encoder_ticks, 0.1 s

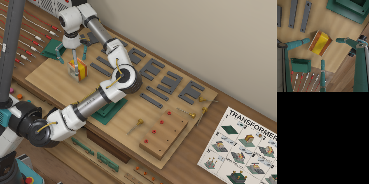R joints 146 30 -94 102 -61 96 81, 517 -19 901, 0 0 -100, -99 14 0, 99, tips 0 -56 199, 48 28 199, -49 28 199. Torso joints 81. Base. Camera -334 -905 2343, 51 31 -80, 59 -80 6
3706,2384,978,3204,1352,3139,2964,99,0,-56,199,48,28,199,-49,28,199,81,0,0,2048

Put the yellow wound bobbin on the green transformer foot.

3696,2385,974,3214,1343,3127,2970,100,0,-57,199,49,28,199,-49,28,199,81,0,0,2048
